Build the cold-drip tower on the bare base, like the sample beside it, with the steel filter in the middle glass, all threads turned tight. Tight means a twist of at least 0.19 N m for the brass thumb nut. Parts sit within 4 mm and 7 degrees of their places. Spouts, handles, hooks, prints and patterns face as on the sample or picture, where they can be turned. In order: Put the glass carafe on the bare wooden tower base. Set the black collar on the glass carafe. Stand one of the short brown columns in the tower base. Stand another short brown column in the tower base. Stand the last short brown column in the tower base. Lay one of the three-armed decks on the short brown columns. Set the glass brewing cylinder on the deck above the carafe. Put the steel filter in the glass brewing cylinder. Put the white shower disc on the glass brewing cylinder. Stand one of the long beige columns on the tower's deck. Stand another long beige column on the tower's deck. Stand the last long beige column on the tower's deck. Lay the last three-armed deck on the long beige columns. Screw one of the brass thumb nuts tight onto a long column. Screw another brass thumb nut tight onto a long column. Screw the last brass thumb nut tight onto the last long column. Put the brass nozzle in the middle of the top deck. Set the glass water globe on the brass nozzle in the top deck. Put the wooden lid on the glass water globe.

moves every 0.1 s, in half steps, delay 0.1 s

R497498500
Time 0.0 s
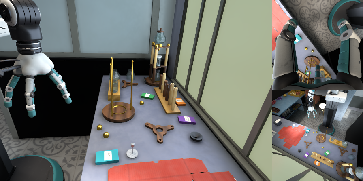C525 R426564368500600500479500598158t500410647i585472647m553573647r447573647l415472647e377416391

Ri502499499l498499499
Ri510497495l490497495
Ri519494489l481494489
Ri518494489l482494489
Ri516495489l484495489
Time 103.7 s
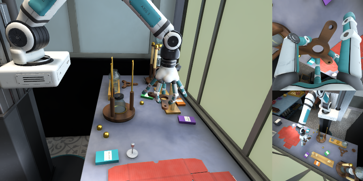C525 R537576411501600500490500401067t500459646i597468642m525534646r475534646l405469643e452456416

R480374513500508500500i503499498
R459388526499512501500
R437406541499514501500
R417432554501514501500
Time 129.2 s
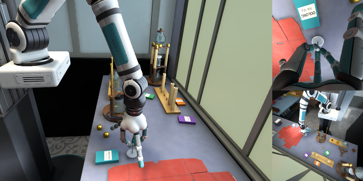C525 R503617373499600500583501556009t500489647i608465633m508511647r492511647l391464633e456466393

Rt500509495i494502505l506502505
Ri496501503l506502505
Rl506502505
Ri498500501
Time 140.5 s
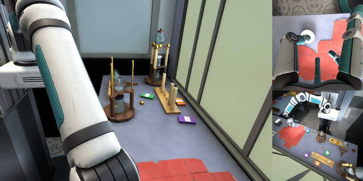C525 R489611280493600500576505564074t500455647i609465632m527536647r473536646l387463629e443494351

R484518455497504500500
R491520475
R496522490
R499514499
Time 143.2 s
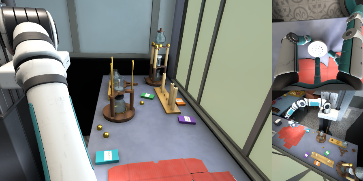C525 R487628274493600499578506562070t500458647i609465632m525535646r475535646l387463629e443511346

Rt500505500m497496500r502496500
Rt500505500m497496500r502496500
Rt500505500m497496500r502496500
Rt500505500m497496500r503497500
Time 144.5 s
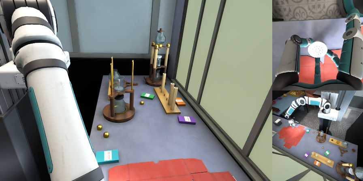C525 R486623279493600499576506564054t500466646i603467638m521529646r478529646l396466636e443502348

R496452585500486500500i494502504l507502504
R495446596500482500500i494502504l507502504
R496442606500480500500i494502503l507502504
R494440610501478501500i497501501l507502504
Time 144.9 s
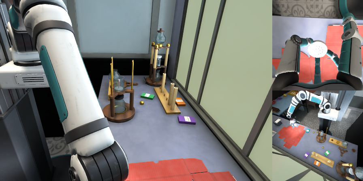C525 R486612299494600497568507573054t500466646i595469643m521529646r478529646l404469642e442478361

R494438613501474501500
R494436616503472500500i497501501l504501502
R494436616503472500500
R494438616501470501500
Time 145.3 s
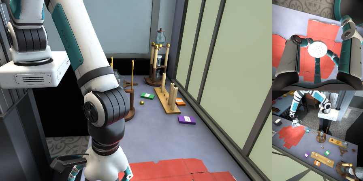C525 R485599323494600496553506585054t500466646i591470644m521529646r478529646l410471645e439460376

R494438616501468501500
R494436616501468501500
R496436614503468500500
R496436614503468500500
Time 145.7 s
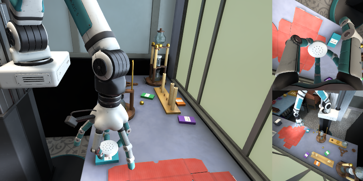C525 R484586347495600494532507595054t500466646i589471645m521529646r478529646l411471645e431447393

R494436616501466501500
R494438616500466500500
R496438614503466500500
R496436614503468500500
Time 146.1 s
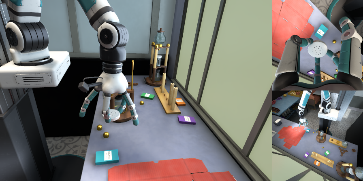C525 R483575369496600493510508599054t500466646i589471645m521529646r478529646l411471645e422440405

R497436613503468500500
R497436613501468501500
R497436613501468501500
R497436613503468500500
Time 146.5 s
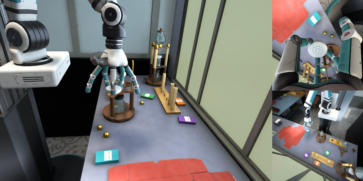C525 R482560396498600492484508598054t500466646i589471645m521529646r478529646l411471645e403435418

R497436613503470500500
R498436615501472501500
R498436615501474501500
R499440612503476500500
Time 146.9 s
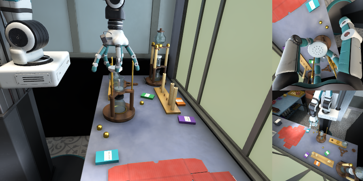C525 R481549418499600491465508593054t500466646i589471645m521529646r478529646l411471645e395434419

R499456606503478500500
R498476596504482502500
R500508578503486503500
R501538558501490501500
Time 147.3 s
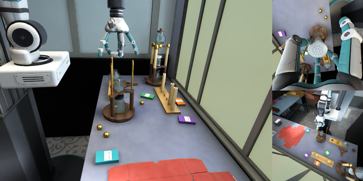C525 R481540440501600492450507586054t500466646i589471645m521529646r478529646l411471645e392434419

R502570536503490500500
R500594518503490500500
R500598506
R500586500
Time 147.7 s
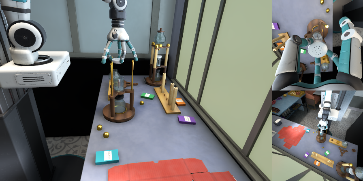C525 R481556450500600492443506582054t500466646i589471645m521529646r478529646l411471645e405435424

R499562496
R499540496
R497518497
hold
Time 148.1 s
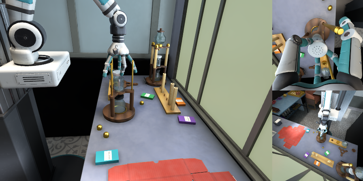C525 R481568450500600493443506582054t500466646i589471645m521529646r478529646l411471645e411436426

hold
Rr507493497
hold
hold
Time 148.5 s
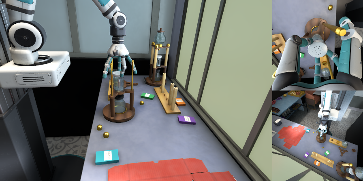C525 R481569450500600493443506582054t500466646i589471645m521529646r479529646l411471645e412436426

R499500496
R500500494
hold
hold
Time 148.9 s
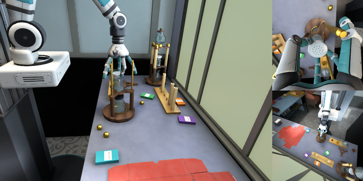C525 R481569449500600493443506582054t500466646i589471645m521529646r479529646l411471645e412436426

hold
R500498497
R502500496
R503504494
R502508496
R500508497
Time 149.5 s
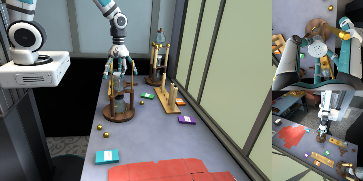C525 R481570449500600493443506582054t500466646i589471645m521529646r479529646l411471645e413437427

R499508499m493493497r506493497
R499508499
R499510499
R499508499
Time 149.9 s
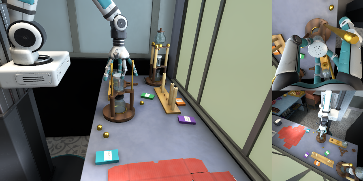C525 R482572449500600493443506582054t500466646i589471645m521529646r479529646l411471645e415437427

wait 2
Rt500505499m497496499r503497499
R499498496t500500499m500499500r500499500
Rt500499500m500501500r500501500
R499498499m500501500r500501500
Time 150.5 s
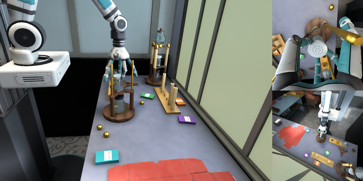C525 R482573449500600493443506582056t500465647i589471645m522529647r478529646l411471645e415437427

R499496499t500499500m500501500r500501500
R499494499m501501500r499501500
R499488496t500495500i502500499m503504500r497504500l498500499
R497480497t500494500i511496494m503505500r497505500l488496493
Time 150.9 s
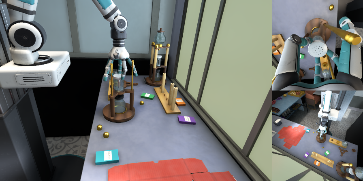C525 R481572449500600493443506582059t500463647i589471645m522531647r478531646l411471645e415437427

R499476499t500495500i516495491m502503500r498503500l487496492
R499476499l487496492
R500484497i512496491l488496492
Ri509497492l491497493
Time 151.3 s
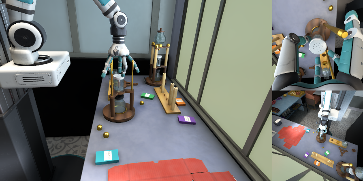C525 R481567449501600493443506582068t500458647i604466637m525534647r475534646l398467637e411436426

Rl492497493
Ri505498496
R499496499t500502500m499498500r501499500
R499484499t500505500m497495500r503496500
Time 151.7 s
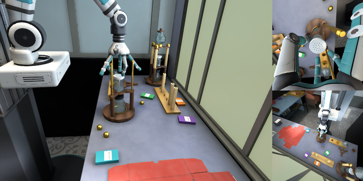C525 R482567449500600493443506582068t500458647i612464630m525534647r475534646l392465633e411436426

R497468497t500509500m495493500r505493500
R497444497t500511500m493491500r506491500
R499424499t500511500m493490500r507490500
R504408499500502500500t500502499m498498499r501499499
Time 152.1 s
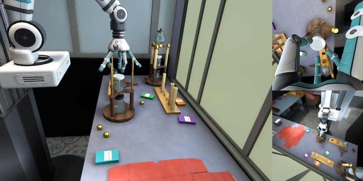C525 R481561449501600493443506582053t500466647i613463629m521528647r479529647l392464633e406435424

R513404499500504500500t500505498i498501502m497495498r503496499l497499497
R530420500501506499500t500502500i500501500m498498500r501499500l496499496
R547444504501506499500t500503501i500500499m498497501r502497501
R568476506501508501500t500502501i501500499r502497501
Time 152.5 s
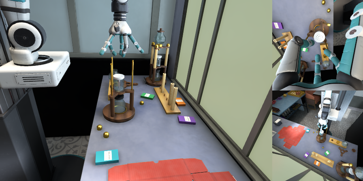C525 R486541449501600494446506584039t500473646i612464630m516522646r483524646l392465633e400434422

R583502509501510501500t500502499i500499500m499498499r501498499
R599528511503512500500t500507497i498501502m496495497r504495497l498499498
R606544513503514497500t500501500i500500501m499500500r501499500l496499496
R608552513503516497500t500499501m500501501
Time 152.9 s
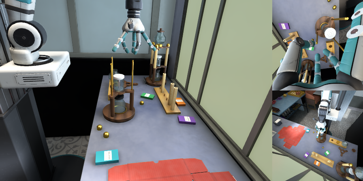C525 R504542452500600495452505588031t500477645i612464630m514519645r486520645l392465633e419438427

R609552510503516497500l496499496
R609554510504516499500
R607554511504516499500
R607552511503516497500m501500500
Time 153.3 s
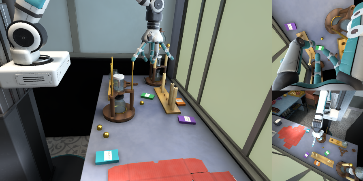C525 R528554455499600497463503593034t500475646i612464630m514520647r485521647l392465633e442450432

R606550513503516497500
R597548512503514497500
R589544509503512497500
R572536505503508497500
